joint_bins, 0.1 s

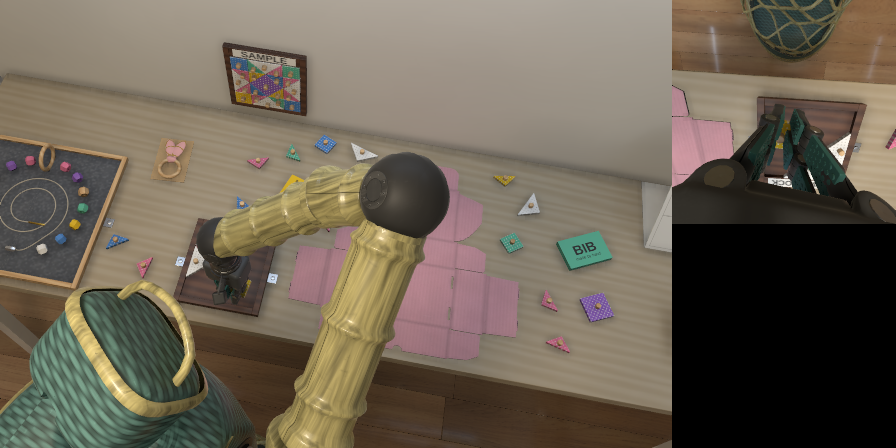R joints 133 -1 54 130 -68 -40 -82, 414 127 895, 0 -1 -100, -13 99 -1, 11. Torso joints 606. Base. Camera 22 -312 2251, 42 22 -88, 51 -86 3

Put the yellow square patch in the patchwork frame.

125 119 134 121 130 126 125 15 128 128 128 128
